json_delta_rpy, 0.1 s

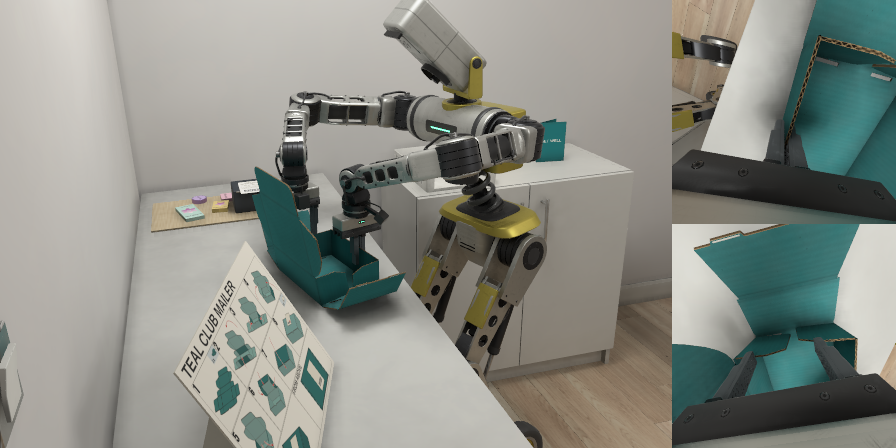R 497 -106 890, 2 0 -100, -100 5 -2, 80. L 415 40 844, 0 -1 -100, 100 -6 0, 3. Base. Camera 1266 1288 1534, -50 -79 -37, -83 55 -5

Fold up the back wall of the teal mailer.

{"right": {"position": {"x": -3.9, "y": 0.5, "z": -2.4}, "grip": 0.70}, "left": {"grip": 0.00}}
